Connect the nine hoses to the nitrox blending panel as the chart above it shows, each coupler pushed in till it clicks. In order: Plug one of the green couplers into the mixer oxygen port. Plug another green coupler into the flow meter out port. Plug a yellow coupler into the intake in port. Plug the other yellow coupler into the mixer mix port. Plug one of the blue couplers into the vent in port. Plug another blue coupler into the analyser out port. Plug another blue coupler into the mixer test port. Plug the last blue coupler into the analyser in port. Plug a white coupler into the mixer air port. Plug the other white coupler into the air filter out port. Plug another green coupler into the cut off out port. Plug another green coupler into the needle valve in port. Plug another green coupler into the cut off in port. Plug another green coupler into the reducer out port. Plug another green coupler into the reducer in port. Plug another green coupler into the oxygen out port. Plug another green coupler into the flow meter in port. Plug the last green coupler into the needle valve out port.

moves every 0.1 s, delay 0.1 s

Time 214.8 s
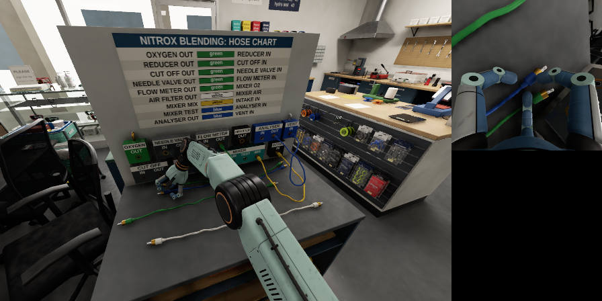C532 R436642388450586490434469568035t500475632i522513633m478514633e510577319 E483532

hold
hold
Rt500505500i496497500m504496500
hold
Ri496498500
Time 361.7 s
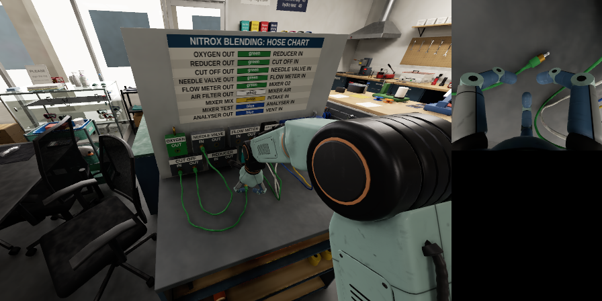C532 R526631383498594534587485548037t500474632i522513633m477513632e541528287 E483532

R501500497509483501500
R501502498509484502500
R502503498508484502500
R502503499507486501500
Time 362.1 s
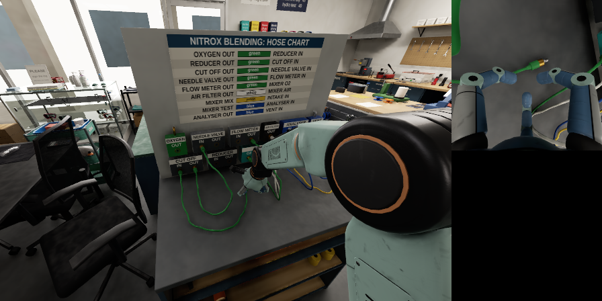C532 R526631382487589544573478565037t500474632i522513633m477513632e544526283 E483532

R501502500506489501500
R500502500504491501500
R500502500503494501500
hold
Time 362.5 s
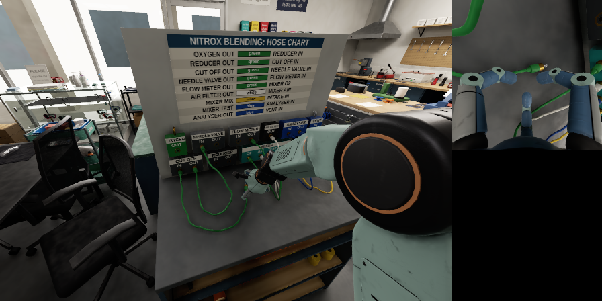C532 R526632382479585548562474574037t500474632i522513633m477513632e545526283 E483532

hold
hold
R499501502499503500500
R498502504499507500500
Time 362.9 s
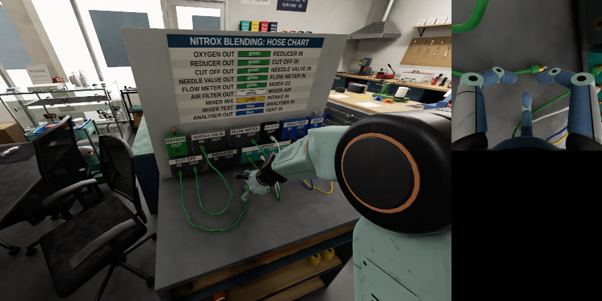C532 R526632382479585549562473574037t500474632i522513633m477513632e545526283 E483532

R497503506500510500500
R497503506500511500500
R498503505499511500500
R498503504499511499500
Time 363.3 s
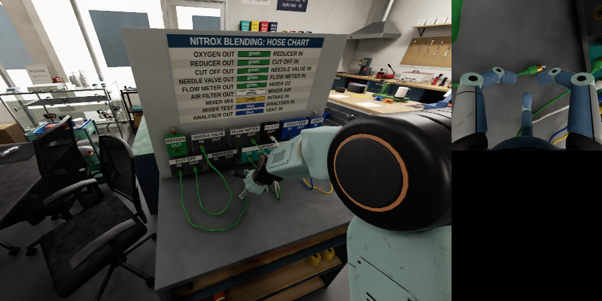C532 R525633384485585550571474566037t500474632i522513633m477513632e543527285 E483532

R499503504500512499500
R499502504500512500500
R499503504500512500500
R499504504499512500500
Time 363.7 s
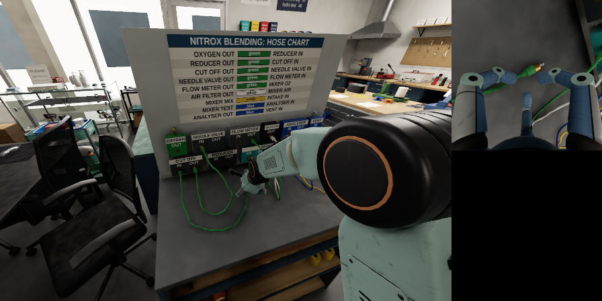C532 R525634386494586551581474553037t500474632i522513633m477513632e542528286 E483532

R499504505499512500500
R499505505500511500500
R499509504500508500500
R499512505500506500500
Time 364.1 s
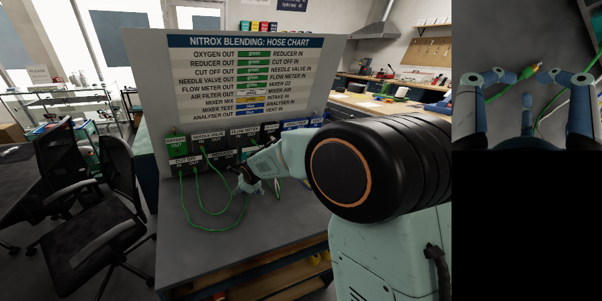C532 R524637388502586551589475539037t500474632i522513633m477513632e539530289 E483532

R500513504
R500512502
hold
R500502500
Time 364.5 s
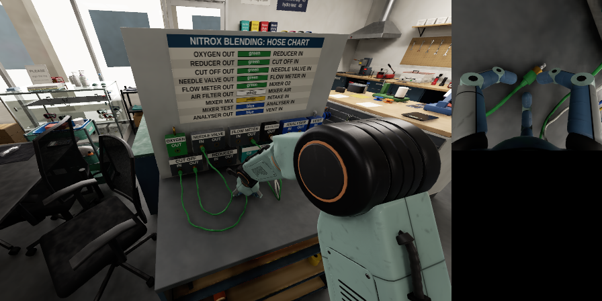C532 R524642389505586550591475534037t500474632i522513633m477513632e538532293 E483532

hold
hold
R500502500t500505500i496497500m504498500
R500503500
Ri496497500m504498500
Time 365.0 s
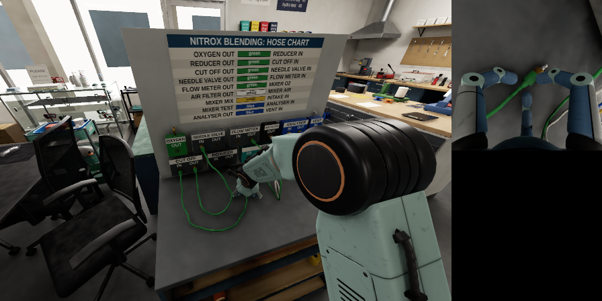C532 R524642389504586550591475534031t500477632i520512633m480512632e538532293 E483532

R501503500t500503500i499500500m504497500
Rt500503500m504497500
R500504500t500503500m504497500
Rt500503500i499500500m504498500
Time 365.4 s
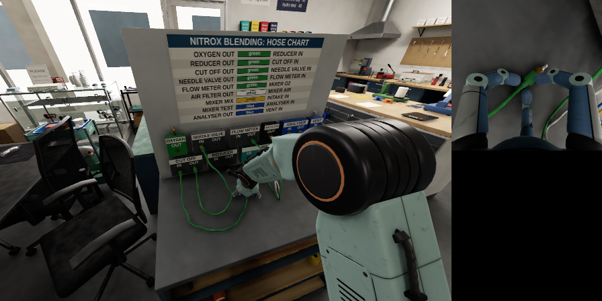C532 R524642389504586551591475534025t500481632i521512632m484509632e538533294 E483532

Rt500503500i500500501m504498500
Rt500503500m504498500
Rt500503500m504498500
Rt500504500m504498500
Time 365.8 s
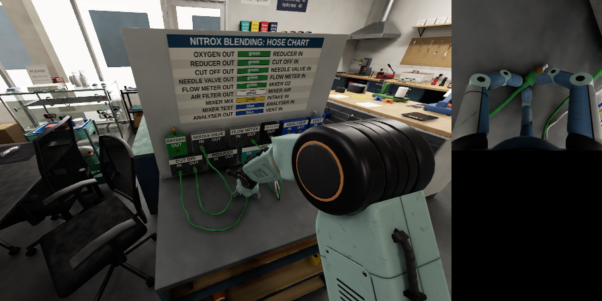C532 R524643389504586551590475534019t500485632i521512632m489507633e538533294 E483532

Rt500504500i500500501m504498500
Rt500504500m499500500
Rt500500499i498499499m502498498
Rt500502498i494497498m506496496
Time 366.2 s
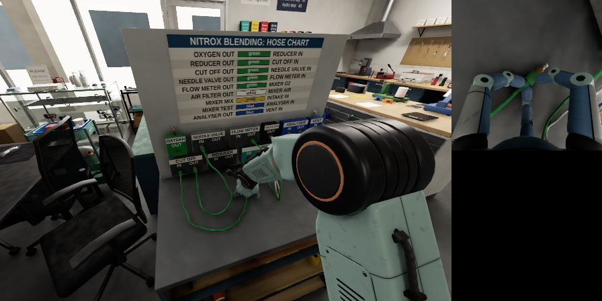C532 R524643389504586551590475534017t500488633i521512632m490506633e538533294 E483532

hold
hold
R500499500
R500497500500500500500
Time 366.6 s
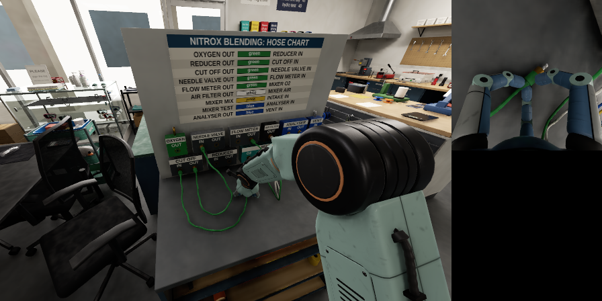C532 R524642389505586551590475534014t500487632i519511631m491505632e538532293 E483532

R500495500
R500493500t500503498
R500491500t500504498i498499500m505496497
R500491500m506496496
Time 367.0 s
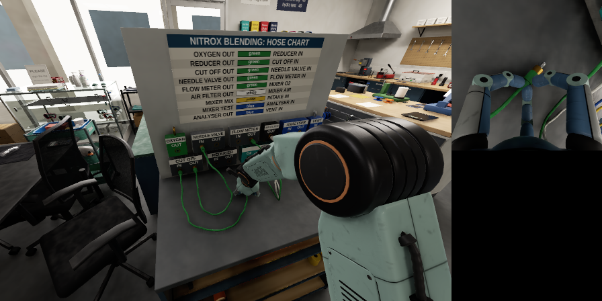C532 R524640389505586551590475534011t500488632i516509630m492506632e538531292 E483532

R500491500t500505497i497498499m507495495
R500493500t500506496i496498498m508495494
R500496500i496498498m509494494
Rt500507496i496498498m509493493
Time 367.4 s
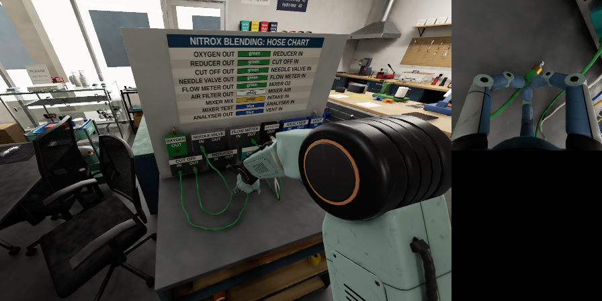C532 R524637389505586551590475534009t500488632i514508629m492506633e539531291 E483532

Ri496498498m510493493
Rt500508495i496498498m511492491
R500499500t500509495i495497498m512492491
R498493502499498500500t500509494i496498498m513491490
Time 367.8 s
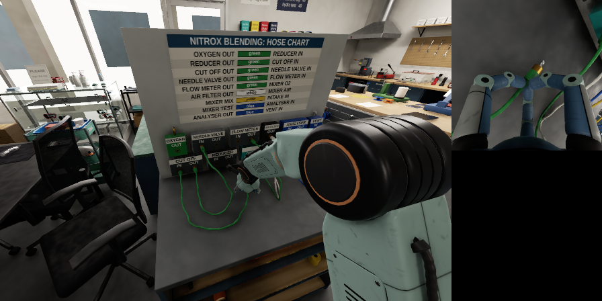C532 R524637389505586551590475534006t500489632i510506627m493507633e539530290 E483532

R495487505499496500500t500510494i496498499m513490489
R490484512498493500500t500511493i497498499m514488488
R484485519498490500500i496498498m515488487
R481490526497488500500t500512492i495498497m516487486
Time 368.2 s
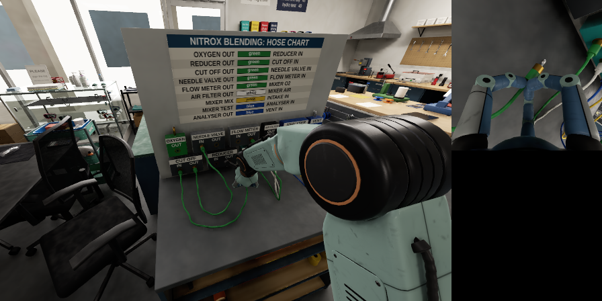C532 R521631393501587549587475542003t500491633i508504627m494508633e539530290 E483532

R480494530497488500500
R483497528498491500500t500513491i494497497m517485485
R487499524499494500500t500513490i493497496m517485483
R492500518t500514489i492496495m518484482
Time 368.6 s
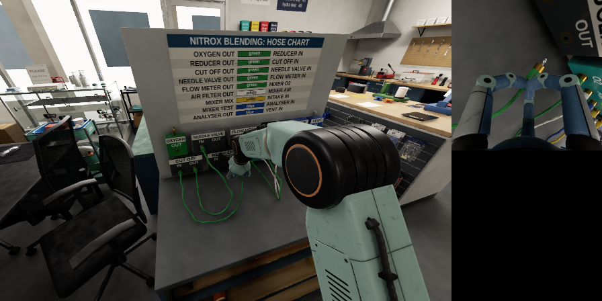C532 R513629405494589545580477555002t500491633i507503627m495508634e537537299 E483532

R495501513t500515489
Rm519484482
R499500502
hold
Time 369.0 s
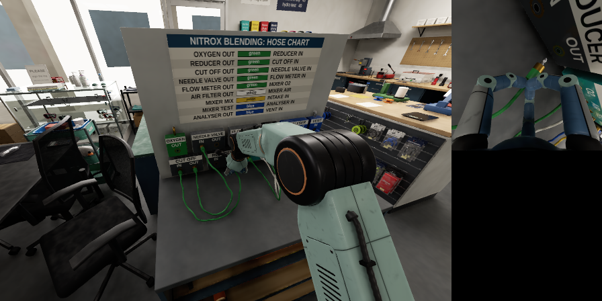C532 R511629410493589545579477557001t500492633i507503627m496509634e535541303 E483532

hold
hold
R499499502501500500500
R499499504502501500500
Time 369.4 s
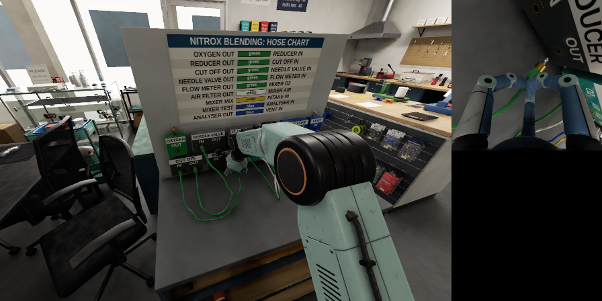C532 R511629410493589546579477556001t500492633i507503627m497509635e535541303 E483532

R498499505502502500500
R498499506502503500500
R498499505502503500500
R498499505502503501500
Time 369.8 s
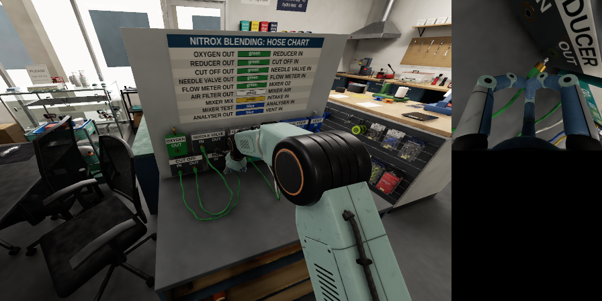C532 R510629412495587548581475553001t500492633i507503627m497509635e535541304 E483532

R498499505
R498499505501501500500
R498500505
R498500506
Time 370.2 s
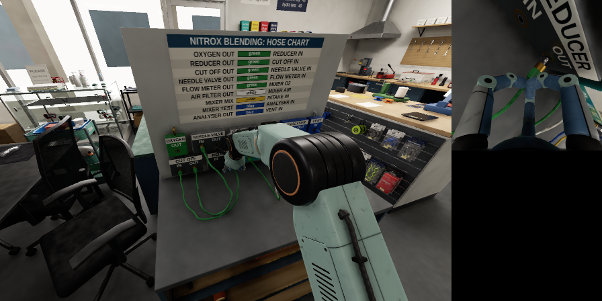C532 R509628414496586550583475551001t500492633i507503627m497509635e534542305 E483532

R499500506
R499500505
R498499506t500516488i490495493m519482479
R498500507t500517486i488494490m521481476
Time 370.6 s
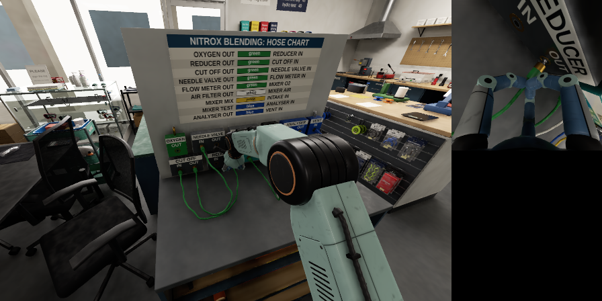C532 R509628416496587550582475551001t500492633i507503627m496509635e534544307 E483532

R498500507t500519484i486493488m523480473
R498499507t500520483i485493487m523480471
R497499508m523480472
R497500510
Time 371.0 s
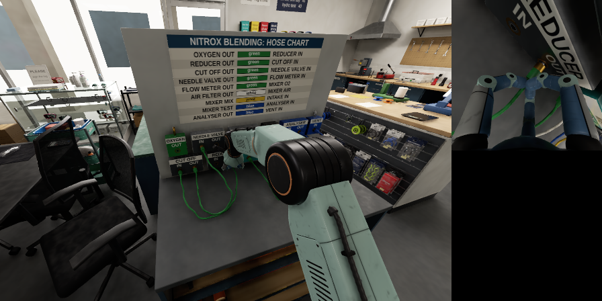C532 R508628418496587550582475551001t500492633i507503627m496509635e533546308 E483532

R496500511
R497500509
hold
hold
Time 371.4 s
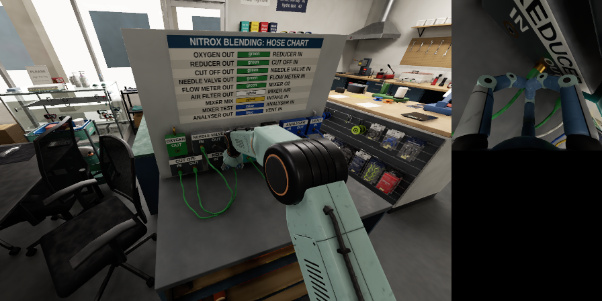C532 R508629420496587550582475551001t500492633i506503627m496509635e533547310 E483532

R499499504t500517486i488494491m522483476
R500500501500499500500t500504493i499500498m508492488
R500500499t500488498i511507504m490502496
R500500498t500483500i515510505m483506498
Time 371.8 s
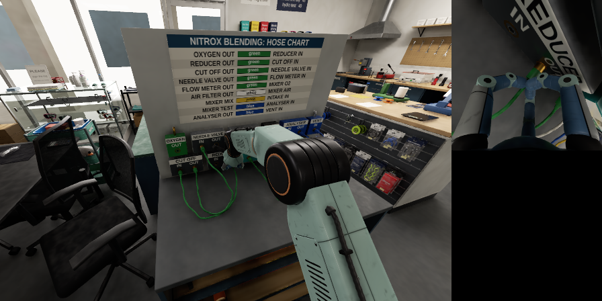C532 R508629419496587550582475551002t500491632i507503626m496509633e533546309 E483532

R501499496t500482502i516511507m481507500
R502500495t500492501i513508505m487503501
R502500495i506504502m495500501
R502497494i501500500
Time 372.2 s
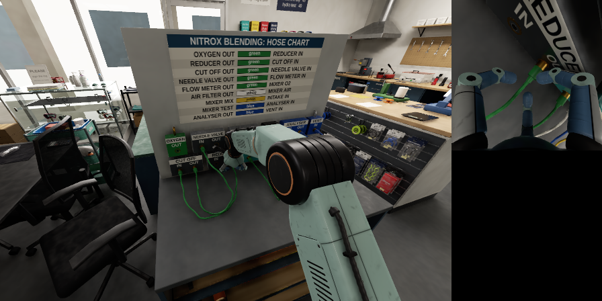C532 R509629417496587550582475551038t500473633i524514633m478514632e533545307 E483532

R502492492i498499500
R503488490
R504484488
R504480486
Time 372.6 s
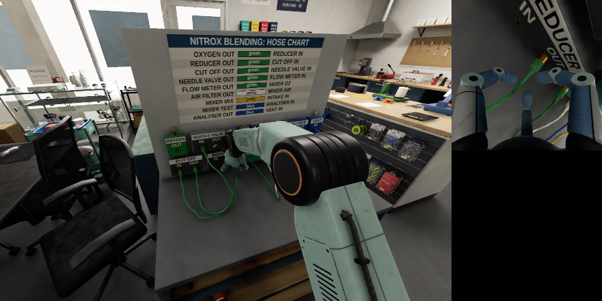C532 R510625413495587550582475551037t500474633i523513633m478513633e534542304 E483532

R503479486
R502479486
R503474481499495500500
R504469474498489500500
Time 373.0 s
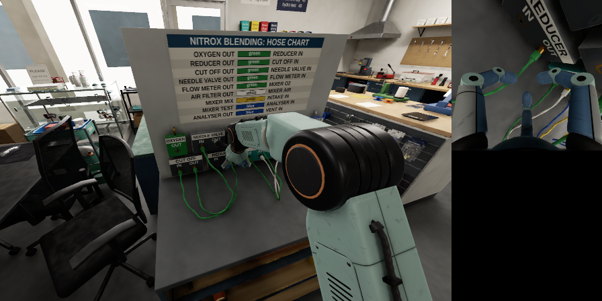C532 R511615407495587550582475552036t500474633i522513633m478513633e536536297 E483532

R505468471498481499500
R504471472497474499500
R504474474496470499500
R504477477496469499500
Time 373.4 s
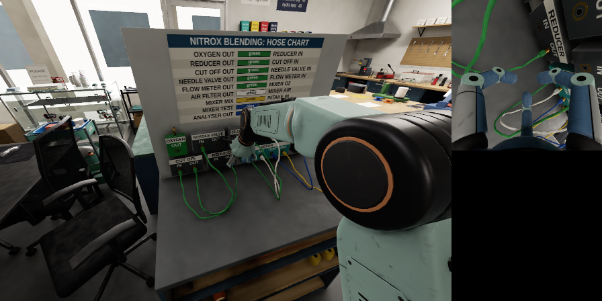C532 R513601393480588542557476579036t500474633i522513633m478513633e542526284 E483532

R504479478497469499500
R504481479497469498500
R505482479497469498500
R504483480497469498500
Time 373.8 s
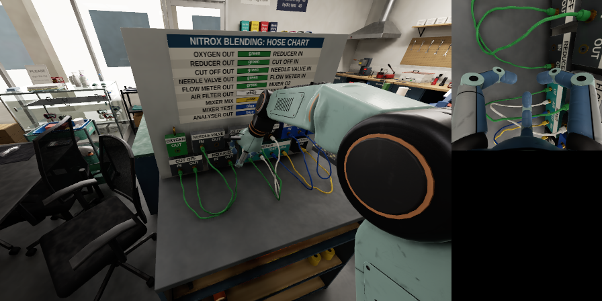C532 R514593385468590529521477595036t500474633i522513633m478513633e544525282 E483532

R504483480498469497500
R504484480498469497500
R504484479498470497500
R504484479498469497500
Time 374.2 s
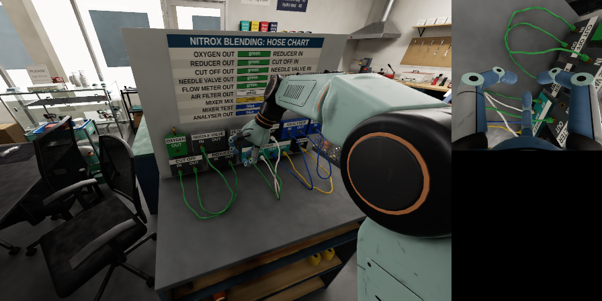C532 R515586375462592510476480595036t500474633i522513633m478513633e545525282 E483532

R504483478499469497500
R504483477499469497500
R504482474499470497500
R503481473500471497500
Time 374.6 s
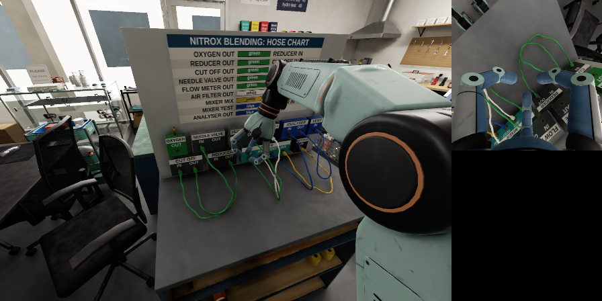C532 R517578365466594493436482575036t500474633i522513633m478513633e545525283 E483532

R503481474500474497500
R503484476500479497500
R503487481500484498500
R503490486500490499500
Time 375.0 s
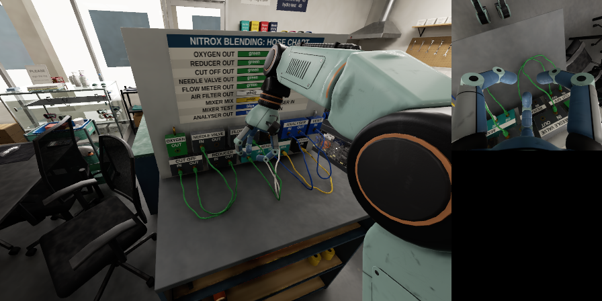C532 R519570353474595483412484545036t500474633i522513633m478513633e545523278 E483532

R502495492499495500500
hold
hold
hold
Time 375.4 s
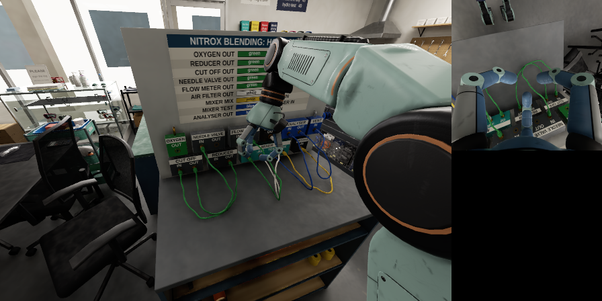C532 R519569351475595482410484541036t500474633i522513633m478513633e545523277 E483532

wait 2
B500498500
B500495500
B500493500
B500492500
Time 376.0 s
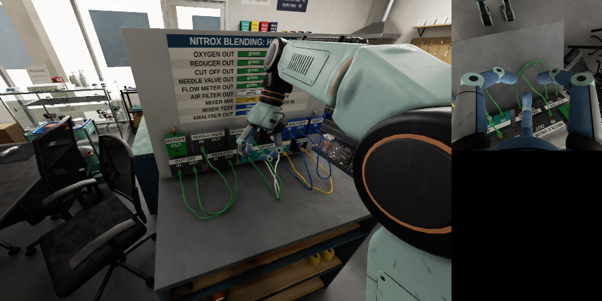C532 R519569351475595481410484542036t500474633i522513633m478513633e546523278 E483532

B499491500
R499500500 B499489500
B500486500
B500485500
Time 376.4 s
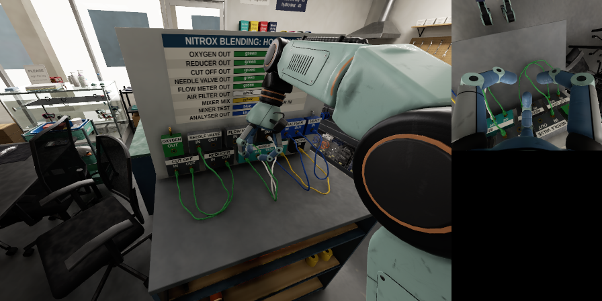C532 R519569351475595481410484542036t500474633i522513633m478513633e545523277 E483532

B499483500
B499482500
B499480500
B499478500
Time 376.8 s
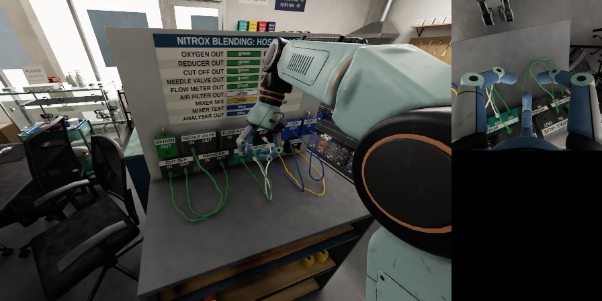C532 R519569351475595482410484542036t500474633i522513633m478513633e546523278 E483532

B499477500
B500476500
B500475500
B499473500
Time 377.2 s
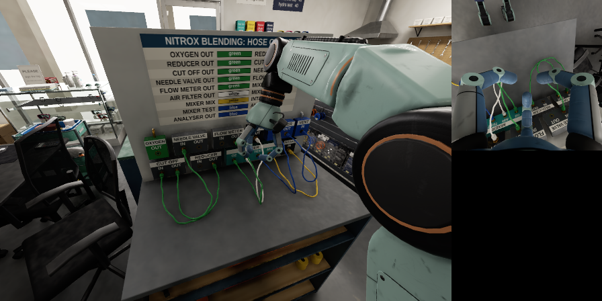C532 R519569351475595482410484542036t500474633i522513633m478513633e547523278 E483532

B498472500
B499470500
B499469500
B499467500
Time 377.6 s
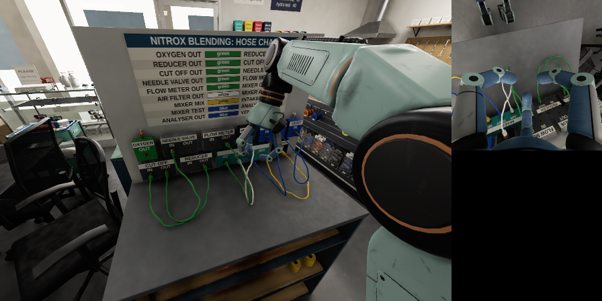C532 R519569351475595482410484542036t500474633i522513633m478513633e545523278 E483532

B499466500
B499465499
B498465499
B498464500
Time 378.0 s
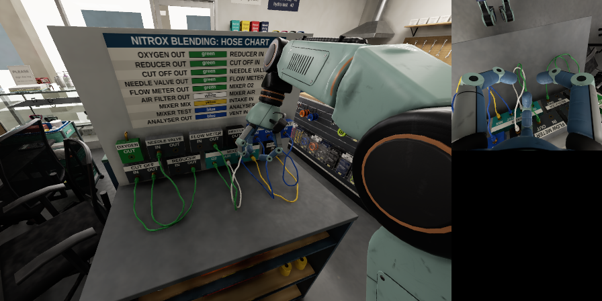C532 R519569351475595481410484542036t500474633i522513633m478513633e547523278 E483532

B499463500
B499462500
B499461500
B499460500
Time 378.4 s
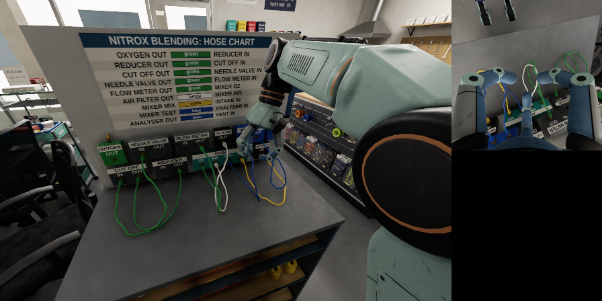C532 R519569351475595481410485542036t500474633i522513633m478513633e547523278 E483532

B498460500
B498460500
B499460500
B499460500
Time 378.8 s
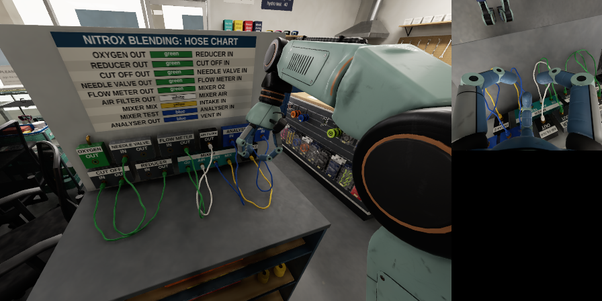C532 R519569351475595481410484542036t500474633i522513633m478513633e545523277 E483532

B499459500
B498459500
B498458500
B498459500
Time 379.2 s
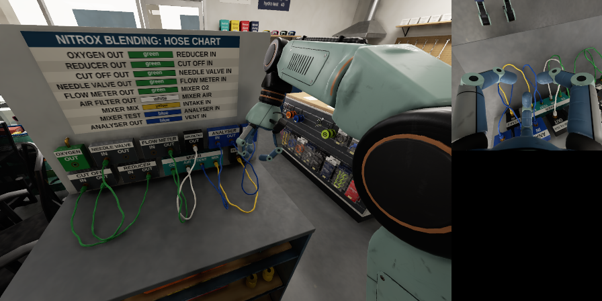C532 R519569351475595481410484542036t500474633i522513633m478513633e547523278 E483532

B499459500
B499459500
B499460500
B498460499
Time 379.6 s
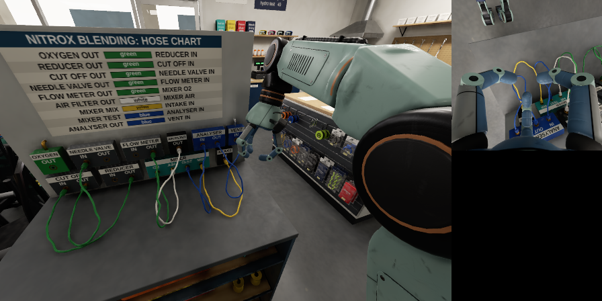C532 R519569351475595481410484542036t500474633i522513633m478513633e547523278 E483532

B498460499
B499460500
B499461500
B499462500
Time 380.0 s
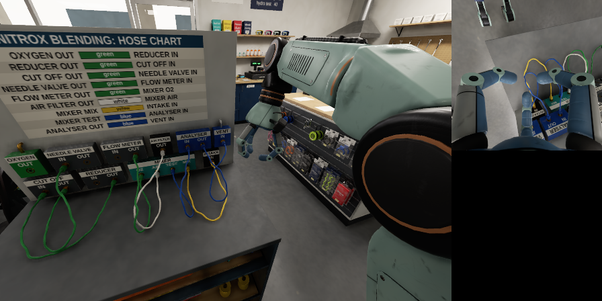C532 R519569351475595481410484542036t500474633i522513633m478513633e547523278 E483532

B498463500
B498464500
B499464500
B499465500
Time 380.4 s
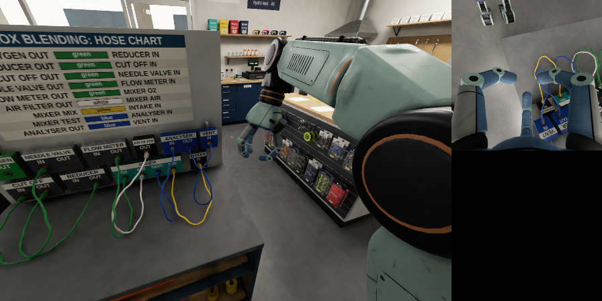C532 R519569351475595481410484542036t500474633i522513633m478513633e547523278 E483532

B499467500
B499468500
B499468500
B499470500
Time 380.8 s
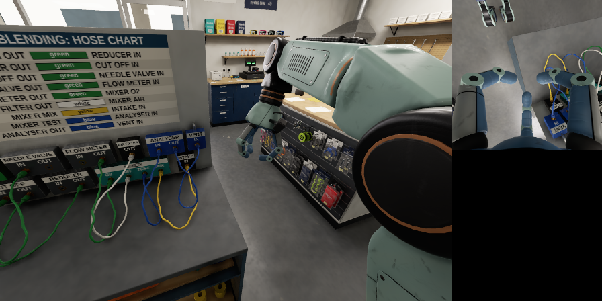C532 R519569351475595481410484542036t500474633i522513633m478513633e547523278 E483532

B499471500
B499473500
B499474500
B499475500
